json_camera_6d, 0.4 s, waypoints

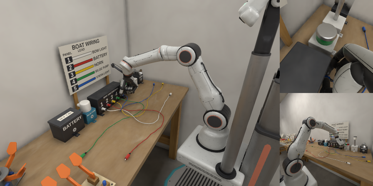R -132 20 1291, -36 89 27, 45 -9 89, 0, tips 23 51 155, 26 80 158, 10 64 89, -14 62 79, -31 59 72. Base. Camera 1459, -3 -89 -46
{"arm": {"position": [-0.132, 0.020, 1.291], "rotation": [-0.820, -0.441, 0.366, 0.446, -0.089, 0.891], "gripper": 0.000, "thumb": [0.023, 0.051, 0.155], "index": [0.026, 0.080, 0.158], "middle": [0.010, 0.064, 0.089], "ring": [-0.014, 0.062, 0.079], "little": [-0.031, 0.059, 0.072]}, "base": [0.000, 0.000, 0.000]}

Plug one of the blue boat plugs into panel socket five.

{"arm": {"position": [-0.132, 0.020, 1.291], "rotation": [-0.820, -0.441, 0.365, 0.445, -0.089, 0.891], "gripper": 0.011, "thumb": [0.024, 0.044, 0.155], "index": [0.025, 0.089, 0.157], "middle": [0.010, 0.063, 0.097], "ring": [-0.014, 0.061, 0.081], "little": [-0.030, 0.055, 0.076]}, "base": [0.000, 0.000, 0.000]}
